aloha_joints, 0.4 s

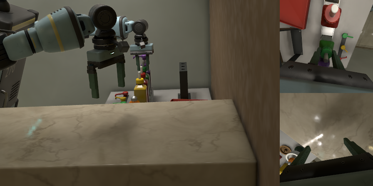R joints 123 54 -88 75 -86 103 -128, 551 -421 358, 0 1 -100, -50 -86 0, 110. L joints 96 54 -73 64 80 -91 -87, 570 491 194, 0 0 -100, -100 9 0, 35. Torso joints 452. Base. Camera 769 -1621 705, -10 95 -29, 99 9 -7
[1.682, 0.948, -1.269, 1.113, 1.396, -1.586, -1.519, 0.32, 2.150, 0.944, -1.540, 1.311, -1.494, 1.798, -2.235, 1.00, 0.452, 0.000, 0.000, 0.000]

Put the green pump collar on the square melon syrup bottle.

[1.690, 0.949, -1.295, 1.103, 1.411, -1.569, -2.462, 0.29, 2.148, 0.941, -1.541, 1.308, -1.495, 1.796, -2.235, 1.00, 0.452, 0.000, 0.000, 0.000]
